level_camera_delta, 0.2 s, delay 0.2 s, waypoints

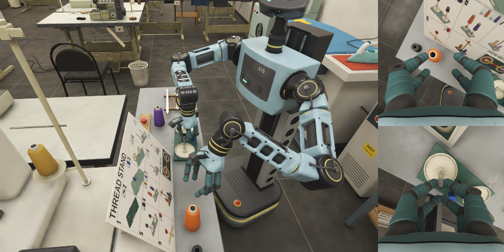R -1 657 683, 1 100 0, -62 1 79, 7, tips 19 -12 131, 19 12 131, -19 5 130, -19 -6 130. L 27 563 376, -40 88 -25, -54 0 84, 46, tips 19 31 131, 19 -31 131, -19 -31 131, -19 31 131. Base. Camera 754, 0 66 76, 100 -1 0

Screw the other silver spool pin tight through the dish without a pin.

R500500501500499500510t500494501i500506500m500506500r500494500 L500500500499500500499t500500500i500500500m500500500r500500500 B500500500
